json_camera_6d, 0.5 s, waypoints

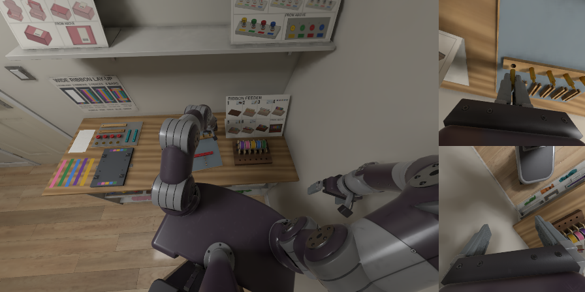R 418 198 584, 0 51 86, -93 -31 18, 94. L -70 -103 1038, -8 19 98, -98 18 -12, 10. Base. Head 21 59. Camera 910, 0 -51 -86
{"right": {"position": [0.418, 0.198, 0.584], "rotation": [-0.359, 0.800, -0.480, -0.933, -0.308, 0.185], "gripper": 0.094}, "left": {"position": [-0.070, -0.103, 1.038], "rotation": [0.201, 0.965, -0.167, -0.976, 0.184, -0.116], "gripper": 0.010}, "base": [0.000, 0.000, 0.000], "head": [0.367, 1.031]}

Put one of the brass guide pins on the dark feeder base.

{"right": {"position": [0.418, 0.198, 0.583], "rotation": [-0.359, 0.801, -0.479, -0.933, -0.308, 0.184], "gripper": 0.094}, "left": {"position": [-0.013, -0.094, 0.970], "rotation": [0.199, 0.893, -0.404, -0.975, 0.142, -0.169], "gripper": 0.000}, "base": [0.000, 0.000, 0.000], "head": [0.366, 1.031]}
